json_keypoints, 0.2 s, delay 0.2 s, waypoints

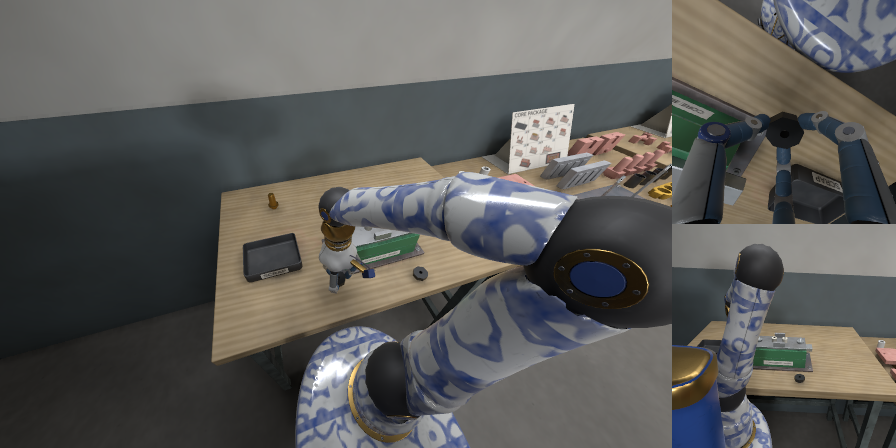R 318 25 73, 0 0 -100, 1 100 0, 36, tips 0 -26 146, 23 13 146, -22 12 146. Base. Head -18 46. Camera 17 127 604, 66 -21 -72, -31 -95 0
{"arm": {"points": [318.0, 25.1, 193.1, 317.5, -3.4, 73.2, 318.3, 52.9, 73.1], "thumb": [0.0, -26.0, 146.0], "index": [23.4, 13.0, 146.3], "middle": [-22.4, 12.4, 146.2]}, "base": [0.0, 0.0, 0.000], "head": [-0.310, 0.798]}

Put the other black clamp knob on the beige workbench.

{"arm": {"points": [306.4, 29.1, 148.3, 306.6, 9.5, 28.1, 307.2, 51.1, 28.5], "thumb": [0.0, -16.4, 142.7], "index": [10.8, 5.8, 140.8], "middle": [-9.8, 5.4, 141.0]}, "base": [-0.5, -0.1, -0.001], "head": [-0.304, 0.797]}
